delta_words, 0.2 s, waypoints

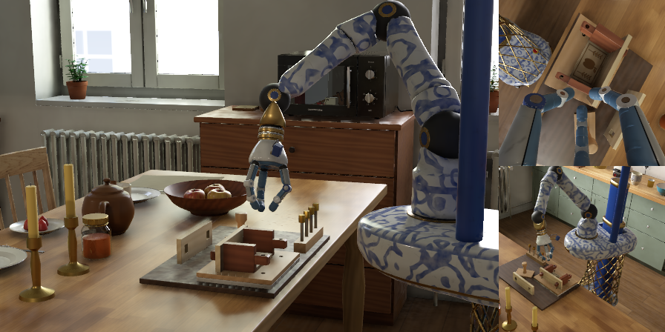R 28 436 1815, -12 93 -34, -94 0 34, 26, tips 0 -22 147, 18 11 146, -18 10 146. Base. Camera 586, 0 19 98, 100 1 0

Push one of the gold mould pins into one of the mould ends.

R right 40 away 40 tipaway 8 tipright 3 close 1t500500500i501500500m499500500 B501500500
